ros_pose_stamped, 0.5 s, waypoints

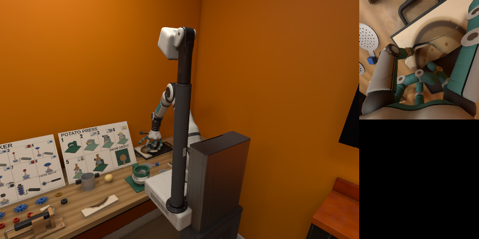R 601 -86 48, -1 16 -99, 18 -97 -16, 47, tips 0 -31 147, 112 -37 129, 16 25 147, -18 29 148, 20 7 93. Base. Camera -554 590 767, 74 -59 -34, -61 -79 5
pose: {position: {x: 0.6015, y: -0.0864, z: 0.0476}, orientation: {x: -0.993, y: -0.090, z: -0.003, w: 0.079}}
gripper: {position: 0.0471}
thumb: {thumb_x: 0.0000, thumb_y: -0.0312, thumb_z: 0.1473}
index: {index_x: 0.1116, index_y: -0.0365, index_z: 0.1293}
middle: {middle_x: 0.0163, middle_y: 0.0250, middle_z: 0.1469}
ring: {ring_x: -0.0178, ring_y: 0.0285, ring_z: 0.1479}
little: {little_x: 0.0198, little_y: 0.0065, little_z: 0.0933}
base: {forward: 0.0000, left: 0.0000, turn_left: 0.000}

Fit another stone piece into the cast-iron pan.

pose: {position: {x: 0.5957, y: -0.0854, z: 0.0345}, orientation: {x: -0.990, y: -0.085, z: -0.100, w: 0.059}}
gripper: {position: 0.0321}
thumb: {thumb_x: 0.0000, thumb_y: -0.0228, thumb_z: 0.1442}
index: {index_x: 0.1118, index_y: -0.0366, index_z: 0.1291}
middle: {middle_x: 0.0161, middle_y: 0.0192, middle_z: 0.1453}
ring: {ring_x: -0.0171, ring_y: 0.0224, ring_z: 0.1470}
little: {little_x: 0.0197, little_y: 0.0065, little_z: 0.0933}
